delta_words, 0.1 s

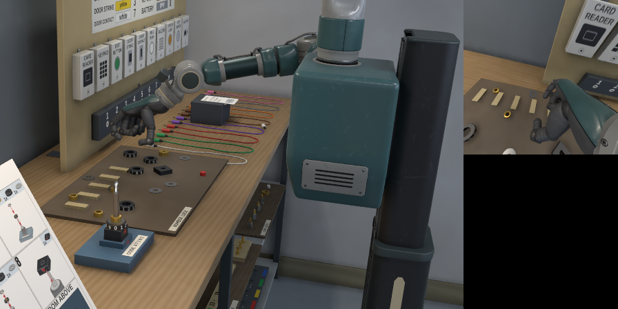R -221 503 1506, -18 91 -38, -93 -3 38, 30, tips 16 16 107, 16 78 108, 7 44 74, -10 40 66, -21 39 59. Base. Camera 605, 2 32 95, 100 -6 0

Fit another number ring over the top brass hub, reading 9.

R left 3 down 12 away 35 cw 10t500500501i500500500m500500500r500500499l500500500 B500500500
